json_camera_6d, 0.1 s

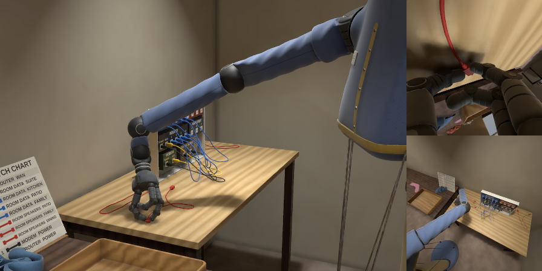R -199 300 1873, 18 89 -41, 85 -36 -39, 0, tips 0 -28 166, 15 0 172, -15 -25 119. Base. Camera 1573, 0 -97 -23
{"arm": {"position": [-0.199, 0.300, 1.873], "rotation": [0.498, 0.279, 0.821, 0.847, -0.357, -0.393], "gripper": 0.000, "thumb": [0.000, -0.028, 0.166], "index": [0.015, 0.000, 0.172], "middle": [-0.015, -0.025, 0.119]}, "base": [0.000, 0.000, 0.000]}

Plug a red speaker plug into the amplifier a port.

{"arm": {"position": [-0.199, 0.301, 1.874], "rotation": [0.498, 0.278, 0.821, 0.847, -0.357, -0.393], "gripper": 0.000, "thumb": [0.000, -0.023, 0.168], "index": [0.015, -0.022, 0.156], "middle": [-0.015, -0.025, 0.119]}, "base": [0.000, 0.000, 0.000]}
